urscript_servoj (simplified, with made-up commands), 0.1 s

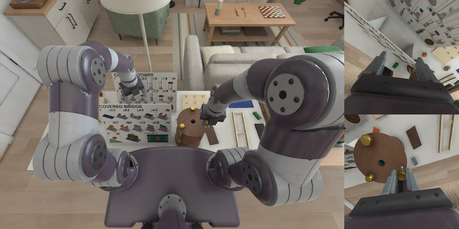R joints -7 -12 31 132 0 29 -165, 270 -163 1044, 0 0 -100, -14 -99 0, 25. L joints -1 1 49 86 0 44 -148, 417 183 1036, -1 0 -100, 53 -85 0, 80. Torso joints 773. Base. Head 0 62. Camera 5 0 1630, 47 0 -88, 0 -100 0
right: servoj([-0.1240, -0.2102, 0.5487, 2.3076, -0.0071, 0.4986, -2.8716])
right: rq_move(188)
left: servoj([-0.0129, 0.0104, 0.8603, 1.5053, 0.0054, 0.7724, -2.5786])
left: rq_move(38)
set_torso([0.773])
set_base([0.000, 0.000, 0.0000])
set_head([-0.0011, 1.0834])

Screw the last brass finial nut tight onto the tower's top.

right: servoj([-0.1252, -0.1804, 0.5918, 2.3063, -0.0084, 0.4261, -2.8690])
right: rq_move(210)
